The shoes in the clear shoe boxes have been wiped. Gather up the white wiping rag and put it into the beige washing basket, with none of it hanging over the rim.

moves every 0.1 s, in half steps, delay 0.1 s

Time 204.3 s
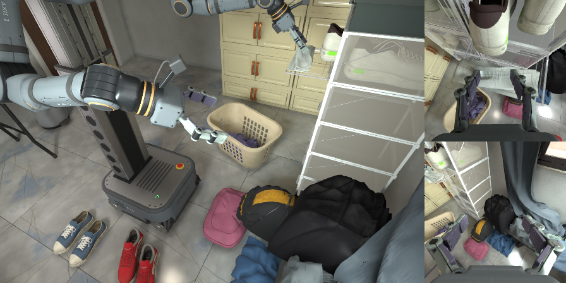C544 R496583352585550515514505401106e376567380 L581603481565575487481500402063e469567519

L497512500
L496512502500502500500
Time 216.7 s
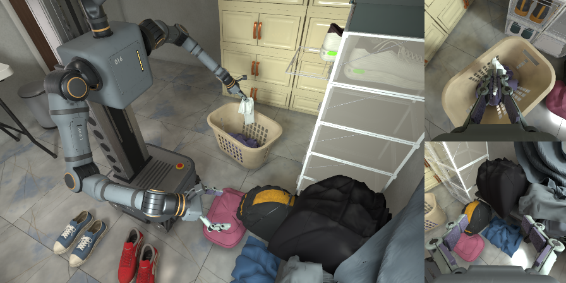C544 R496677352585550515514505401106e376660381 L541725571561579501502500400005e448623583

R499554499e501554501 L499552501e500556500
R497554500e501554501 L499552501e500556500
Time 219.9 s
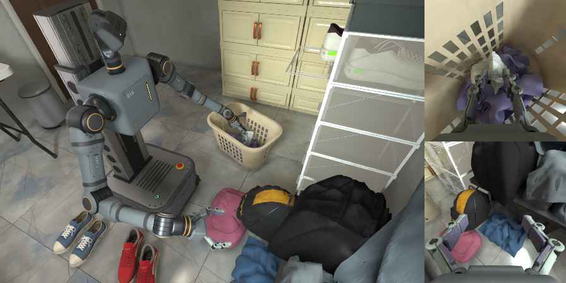C544 R496708352585550515514505401106e376693380 L540792571559581501502500400038e451689555

hold
hold
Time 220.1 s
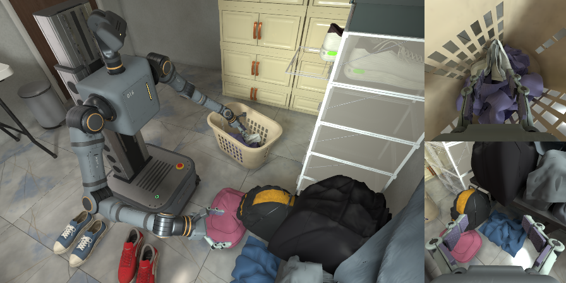C544 R496708352585550515514505401106e376693380 L540792571559581501502500400048e451689555

hold
hold
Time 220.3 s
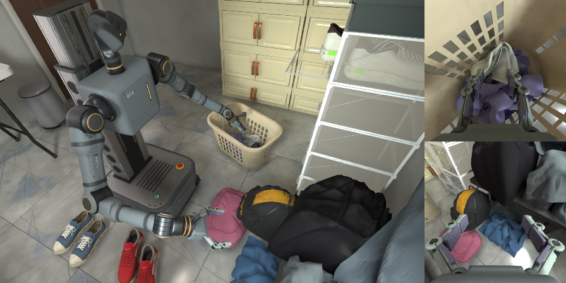C544 R496708352585550515514505401106e376693380 L540792571559581501502500400048e451689555

L499496501
hold
hold
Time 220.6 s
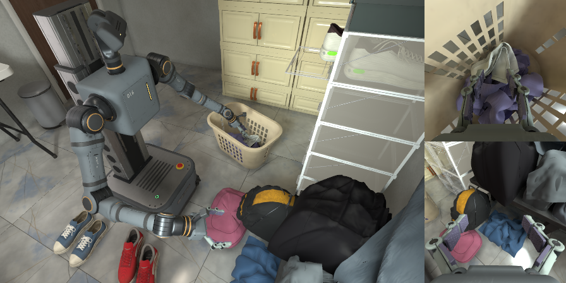C544 R496708352585550515514505401106e376693380 L540792571559581501502500400048e451689555

hold
L500482497499500499504
L500466497499498499511
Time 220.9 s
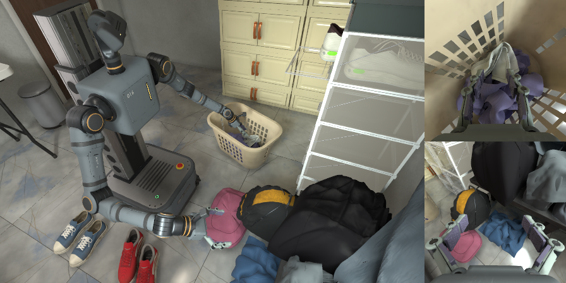C544 R496708352585550515514505401106e376693380 L540792571559581501502500400048e451689555

L500444497
L499426499500500500521
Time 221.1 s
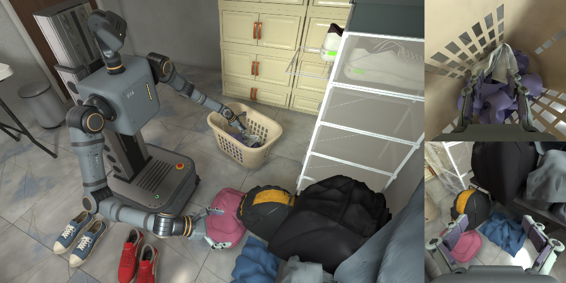C544 R496708352585550515514505401106e376693380 L540790571559581501502500400048e449688557

L499406499
L497392497499500499516
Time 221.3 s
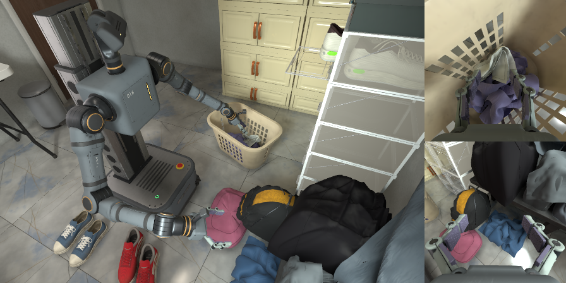C544 R496708352585550515514505401106e376693380 L540785571559581502503500400068e446686562

L500384492498500496500
L504384487498500493524
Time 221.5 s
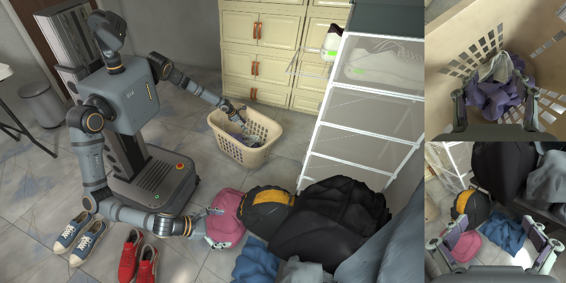C544 R496708352585550515514505401106e376693380 L540777571559581502503500400074e444679570

L506394481500500492500
L509408478500500492517
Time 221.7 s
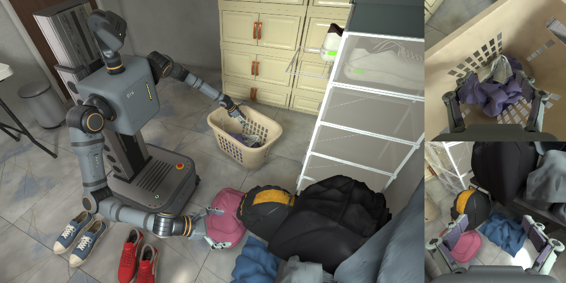C544 R496708352585550515514505401106e376693380 L541767571560580502503500400089e444670577

L508426480500500492500
L508444483498500493500
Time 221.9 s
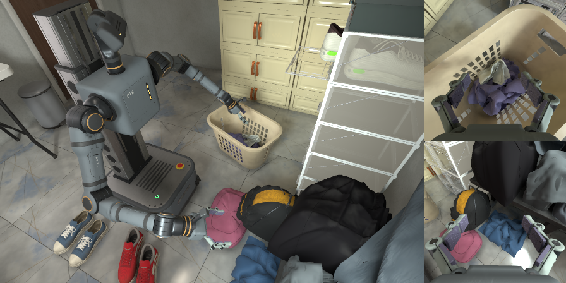C544 R496708352585550515514505401106e376693380 L541759569562578502503501400103e447660582

L502466489
L501482493
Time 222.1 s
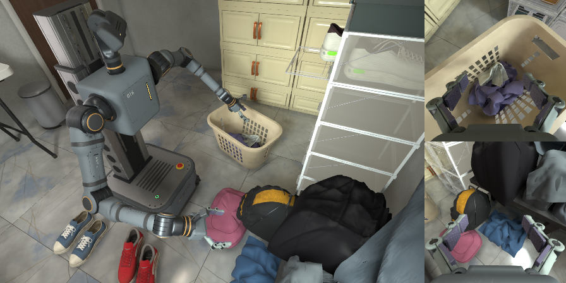C544 R496708352585550515514505401106e376693380 L542754568564577502503501400106e451652583

hold
hold
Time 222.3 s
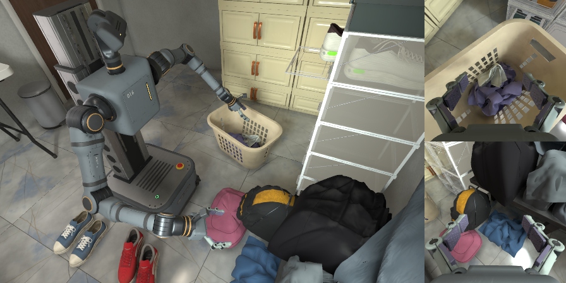C544 R496708352585550515514505401106e376693380 L542753567564577502503500400106e453649584

hold
hold
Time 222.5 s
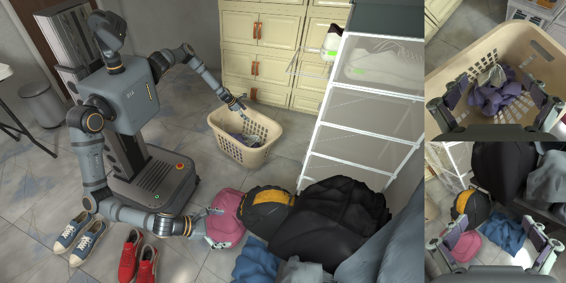C544 R496708352585550515514505401106e376693380 L542752567564577502503500400106e454649584

hold
hold
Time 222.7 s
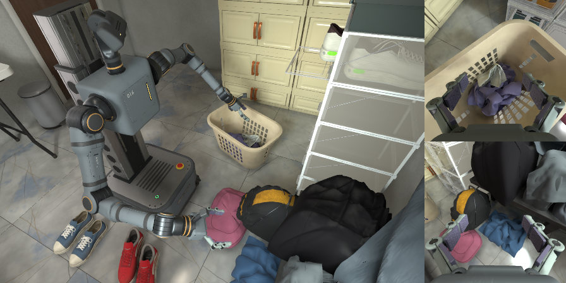C544 R496708352585550515514505401106e376693380 L542752567564577502503500400106e454649584

hold
hold
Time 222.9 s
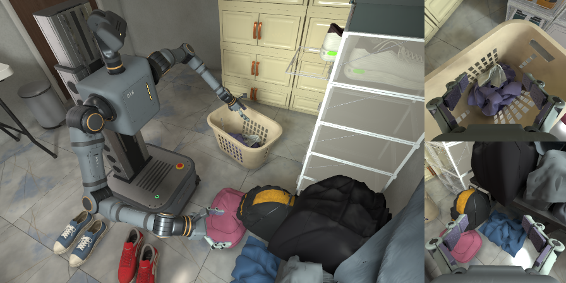C544 R496708352585550515514505401106e376693380 L542752567564577502503500400106e454649584

hold
hold
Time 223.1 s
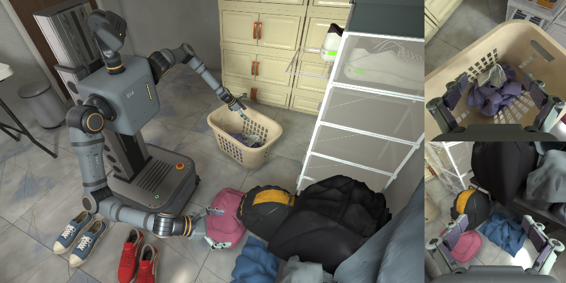C544 R496708352585550515514505401106e376693380 L542752567564577502503500400106e454649584

done
